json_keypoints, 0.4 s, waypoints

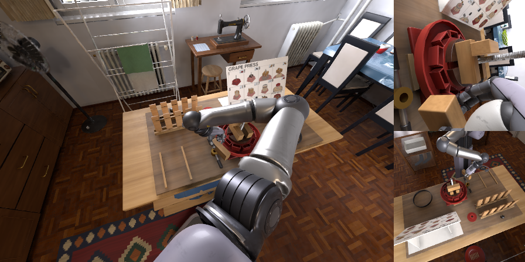R 266 -358 144, -38 9 -92, -16 -99 -3, 23, tips 12 20 104, 20 55 106, 5 56 105, -8 35 48. Base. Head -46 53. Camera 100 -57 683, 42 -43 -80, -72 -70 0
{"arm": {"points": [311.6, -368.4, 254.1, 269.6, -336.5, 144.2, 262.7, -378.8, 143.0], "thumb": [12.4, 20.3, 104.3], "index": [19.6, 55.5, 105.6], "middle": [4.9, 56.0, 104.8], "ring": [-8.3, 34.8, 48.1]}, "base": [0.0, 0.0, 0.000], "head": [-0.798, 0.925]}

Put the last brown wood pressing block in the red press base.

{"arm": {"points": [293.8, -397.0, 268.7, 254.9, -365.6, 158.6, 245.3, -392.5, 158.0], "thumb": [14.4, 38.7, 98.4], "index": [18.2, 44.5, 102.6], "middle": [4.6, 48.5, 101.9], "ring": [-8.3, 34.8, 48.0]}, "base": [0.1, 0.3, 0.001]}
